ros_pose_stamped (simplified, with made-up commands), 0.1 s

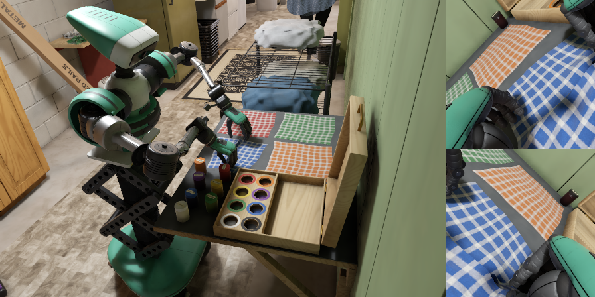R 417 48 16, 6 4 -100, 98 19 7, 0, tips 17 30 124, 20 44 123, 3 44 124, -13 48 121, -27 49 110. L 404 234 30, 3 -2 -100, -95 31 -4, 60, tips 15 -10 125, 21 -87 126, 4 -83 126, -13 -83 122, -28 -85 109. Base. Camera 777 -1036 837, -28 79 -55, 96 28 -8
right_pose: {position: {x: 0.4171, y: 0.0479, z: 0.0157}, orientation: {x: 0.635, y: 0.771, z: 0.033, w: 0.012}}
right_gripper: {position: 0.0000}
right_thumb: {thumb_x: 0.0165, thumb_y: 0.0302, thumb_z: 0.1238}
right_index: {index_x: 0.0204, index_y: 0.0442, index_z: 0.1235}
right_middle: {middle_x: 0.0033, middle_y: 0.0437, middle_z: 0.1238}
right_ring: {ring_x: -0.0130, ring_y: 0.0476, ring_z: 0.1213}
right_little: {little_x: -0.0272, little_y: 0.0492, little_z: 0.1097}
left_pose: {position: {x: 0.4040, y: 0.2340, z: 0.0299}, orientation: {x: -0.588, y: 0.809, z: -0.020, w: 0.006}}
left_gripper: {position: 0.0599}
left_thumb: {thumb_x: 0.0152, thumb_y: -0.0102, thumb_z: 0.1250}
left_index: {index_x: 0.0207, index_y: -0.0869, index_z: 0.1257}
left_middle: {middle_x: 0.0044, middle_y: -0.0833, middle_z: 0.1255}
left_ring: {ring_x: -0.0126, ring_y: -0.0831, ring_z: 0.1217}
left_little: {little_x: -0.0275, little_y: -0.0852, little_z: 0.1091}
base: {forward: 0.0000, left: 0.0000, turn_left: 0.000}

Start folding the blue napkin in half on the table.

right_pose: {position: {x: 0.4176, y: 0.0478, z: 0.0148}, orientation: {x: 0.635, y: 0.771, z: 0.034, w: 0.012}}
right_thumb: {thumb_x: 0.0195, thumb_y: 0.0640, thumb_z: 0.1088}
right_index: {index_x: 0.0187, index_y: 0.0287, index_z: 0.1151}
right_middle: {middle_x: 0.0049, middle_y: 0.0377, middle_z: 0.1201}
right_ring: {ring_x: -0.0129, ring_y: 0.0474, ring_z: 0.1212}
left_pose: {position: {x: 0.4069, y: 0.2354, z: 0.0295}, orientation: {x: -0.587, y: 0.809, z: -0.013, w: 0.005}}
left_gripper: {position: 0.0553}
left_thumb: {thumb_x: 0.0152, thumb_y: -0.0115, thumb_z: 0.1250}
left_index: {index_x: 0.0207, index_y: -0.0828, index_z: 0.1257}
left_middle: {middle_x: 0.0044, middle_y: -0.0788, middle_z: 0.1255}
left_ring: {ring_x: -0.0125, ring_y: -0.0790, ring_z: 0.1216}
left_little: {little_x: -0.0275, little_y: -0.0811, little_z: 0.1091}
base: {forward: -0.0002, left: 0.0000, turn_left: 0.000}
